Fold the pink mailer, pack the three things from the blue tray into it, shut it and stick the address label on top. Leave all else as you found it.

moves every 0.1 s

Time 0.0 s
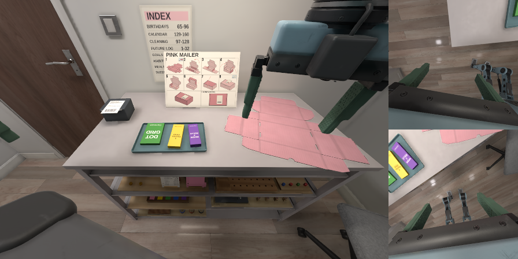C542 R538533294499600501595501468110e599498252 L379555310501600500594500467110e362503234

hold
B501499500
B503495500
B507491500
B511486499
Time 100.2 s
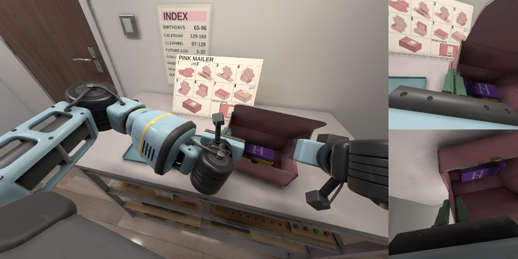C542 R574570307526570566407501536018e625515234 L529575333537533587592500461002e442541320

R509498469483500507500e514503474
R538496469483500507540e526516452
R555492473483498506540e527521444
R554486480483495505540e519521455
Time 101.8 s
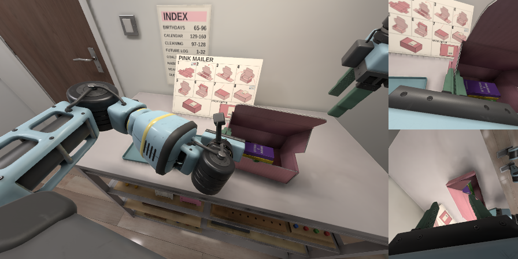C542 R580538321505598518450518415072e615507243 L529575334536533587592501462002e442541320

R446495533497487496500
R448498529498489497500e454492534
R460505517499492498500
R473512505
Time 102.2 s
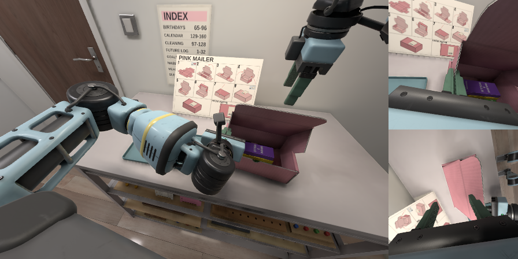C542 R561539331507598516463517409072e597504258 L529575334536533587592501462002e443541320

R487511499
hold
hold
R502505493498499501500
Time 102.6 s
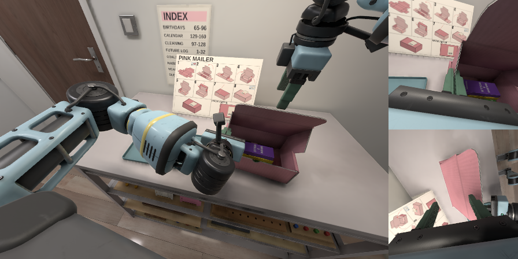C542 R559541330506598516463518409072e596505259 L529575334536533587592501462002e442541320

R502511486496497501500
R500516484
R497519485499499501500
R497524488
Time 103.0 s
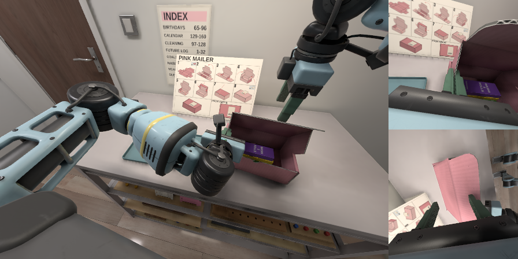C542 R558546325505599514465514407071e601507257 L529575333536533587592502461002e443541320

R498528492
R501530498
R503528503
R504524506504500498500
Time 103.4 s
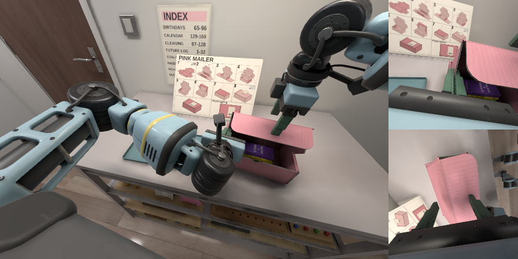C542 R558558323504599514465514407072e604512257 L530575334536533587592501461002e443541320

R504520507509500495493
R504515506515500493500
R504509506519500492493e510495489
R503505504513499494500
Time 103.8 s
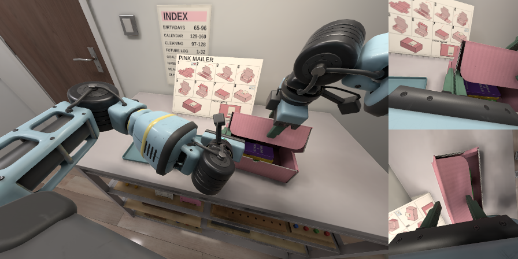C542 R558562326512593534467536413059e607512254 L529576334535533587592501462002e443542320

R503504502505500497493
R503505502501500499500
R503504502499500500500
R501502499489500503500
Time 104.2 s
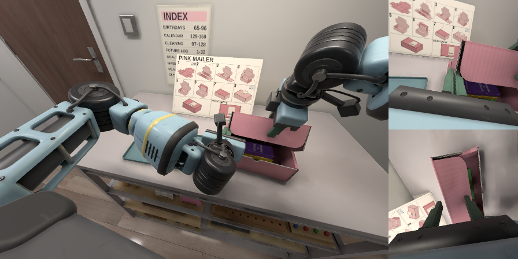C542 R558562326511594533468535412052e608512254 L529575334535533588593502463002e443541320

R500499495478500507510
R499495495474500509500
R497494495475500509512
R498495496478500508500
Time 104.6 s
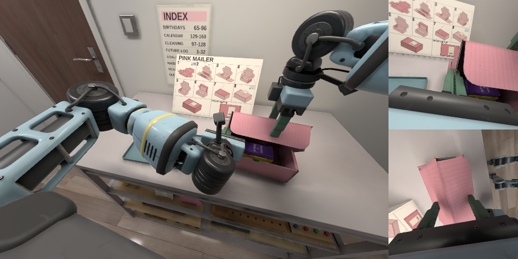C542 R558561323499600497466497406068e601515260 L529575334535534587593501462002e443541320

R498496497482500507500
R499498498490501504500
hold
hold
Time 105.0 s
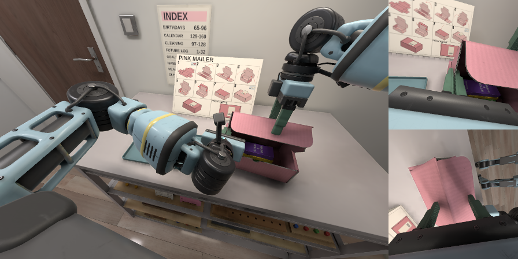C542 R558560323494599484466483408068e597517264 L529575334535533587592501462002e443541320

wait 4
R500501501
hold
hold
hold
L500499499501501499516
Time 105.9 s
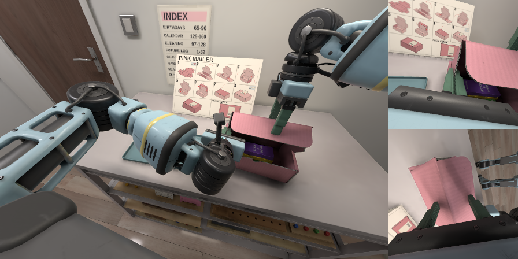C542 R558560323494599484466483408069e597517264 L529575334535534587593501462002e443541320

hold
hold
hold
L499500499
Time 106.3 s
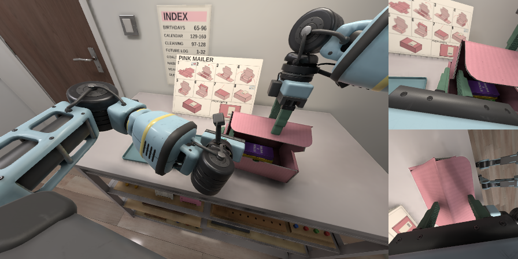C542 R558560323494599484466483408068e597517264 L529575334536533587592501461018e442541320

L498499496
L495497489
L492496481e502498500
L481497485497501500493e488496500
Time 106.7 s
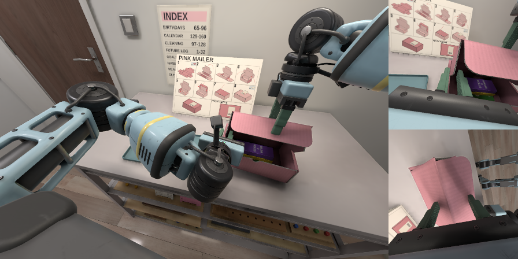C542 R558560323494599484466483408068e597517264 L528574330536533587592501461018e442541320

L463499501492502499500e453495500
R500500500 L458501520483505498500e423503495
L468504533474509497496e417505487
L483506538468511497500e435500484
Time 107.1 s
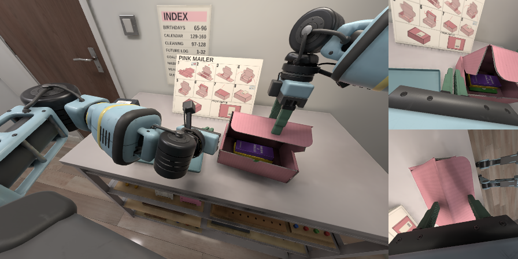C542 R558560323494599485466483408068e597517264 L514574333542546578590492457005e416541318

L496505537468510496497e461500488
L505505534469510495500e486509495
L511508533469510496500e506518502
L514509532470510496500
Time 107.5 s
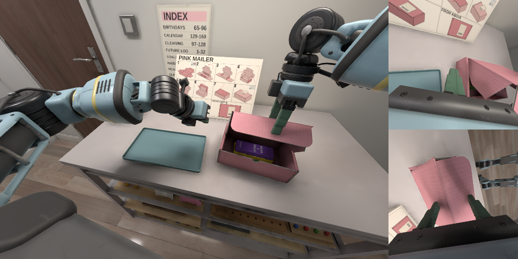C542 R558560323494599484466483408068e597517264 L513576348555572543581465454000e408545315

L515508528474509496500
L513507525477508497500
L512506523478507497500
L511506518481506497500
